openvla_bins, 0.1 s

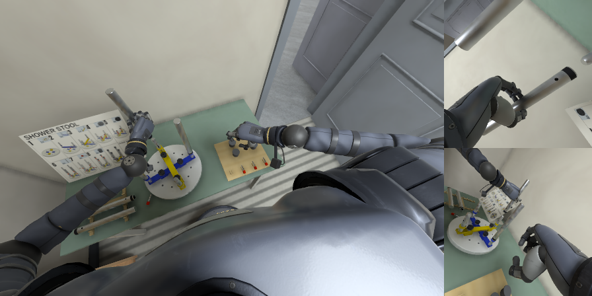R 54 -19 595, -37 29 88, -84 -51 -19, 14, tips 17 26 106, 17 67 107, 6 44 74, -10 40 66, -22 39 59. L -349 -117 590, -73 -57 37, -68 65 -34, 22, tips 17 -28 124, 24 -65 125, 7 -65 125, -10 -43 56, -22 -42 51. Base. Head -20 62. Camera 820, 0 -47 -88

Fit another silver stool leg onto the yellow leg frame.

128 128 128 128 128 128 38 128 128 128 128 128 128 128 128 128 128 128 128 128 128 128 129 131 133 130 126 130 19 128 128 128 128 128 128 128 128 128 128 128 128 128 128 128 128 128 128 128 128
